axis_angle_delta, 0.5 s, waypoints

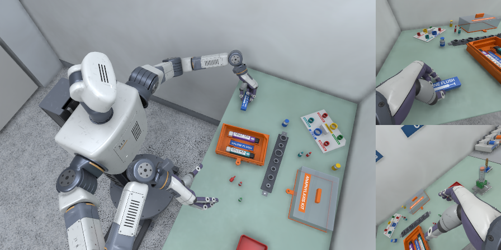R 458 -53 346, 50 70 -50, 71 -67 -22, 96, tips 15 -12 123, 21 106 124, 4 106 125, -13 107 122, -28 104 102. L 456 525 26, 7 -53 -85, -99 -13 0, 11, tips 15 -28 124, 16 -65 125, 6 -44 68, -10 -40 60, -21 -40 55. Base. Camera 507 -263 1171, -21 41 -89, 91 41 -2

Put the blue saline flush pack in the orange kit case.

right position: 0.0 0.0 0.0
left position: 1.6 -6.5 4.4; rotation: 0.00 -0.13 0.99 21.3; gripper: 0.0; thumb: 0.2 -2.1 -0.7; index: 0.3 2.1 -0.7; middle: 0.0 0.0 -0.3; ring: 0.0 -0.1 -0.4; little: 0.0 -0.1 -0.2
base: 0.0 0.0 0.0
